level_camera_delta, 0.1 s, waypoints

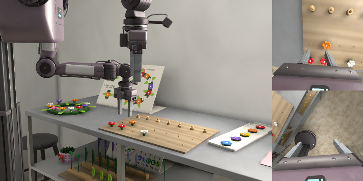R -1 104 807, 0 100 0, 9 0 -100, 110. L -50 365 1350, -1 100 0, 78 1 -62, 50. Base. Camera 434, 0 18 98, 100 -1 0

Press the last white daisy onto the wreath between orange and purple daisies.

R500500500500500500500 L526500454499518499500 B500500500
